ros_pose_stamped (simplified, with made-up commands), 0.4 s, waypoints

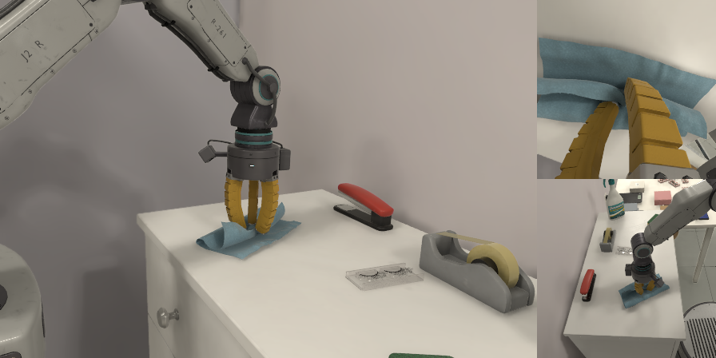R 522 43 14, -1 0 -100, -61 -79 1, 21. Camera 83 -601 303, 57 78 -25, 81 -59 3
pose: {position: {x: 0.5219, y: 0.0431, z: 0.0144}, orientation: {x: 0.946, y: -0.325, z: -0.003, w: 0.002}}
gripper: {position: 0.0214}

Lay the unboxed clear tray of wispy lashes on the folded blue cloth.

pose: {position: {x: 0.5306, y: 0.0206, z: 0.0148}, orientation: {x: 0.946, y: -0.325, z: -0.003, w: 0.002}}
gripper: {position: 0.0466}
